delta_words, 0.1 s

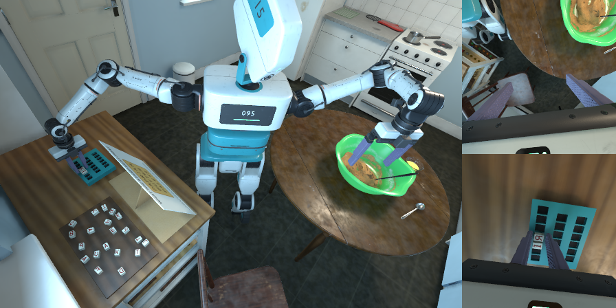R -598 956 661, 1 100 -1, 63 0 78, 32. L 567 574 510, 0 100 0, 100 0 7, 128. Base. Camera 1003, 9 75 65, 99 -12 0

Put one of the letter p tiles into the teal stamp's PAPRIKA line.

R right 1 up 13 near 1 L right 0 B500500500
